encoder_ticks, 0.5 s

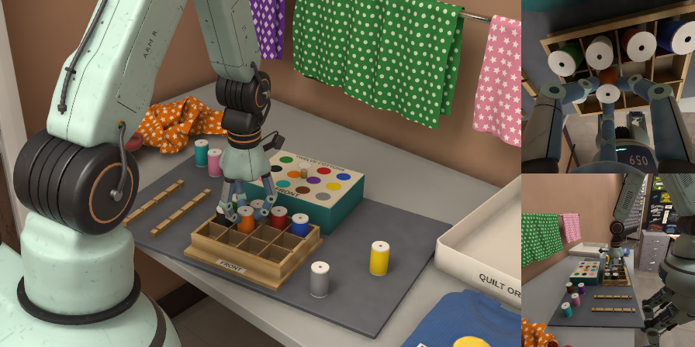R joints -11 26 127 -4 20 135, 365 74 863, 1 0 -100, -51 -86 -1, 27, tips 0 -21 146, 18 10 146, -19 11 146. Torso joints 286. Base. Camera -447 -712 1603, 64 59 -50, 68 -74 0
1924,2344,3488,2004,2275,3583,27,0,-21,146,18,10,146,-19,11,146,286,0,0,2048

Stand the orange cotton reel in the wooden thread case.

1925,2361,3487,2000,2258,3586,29,0,-23,146,20,11,146,-21,13,146,286,0,0,2048
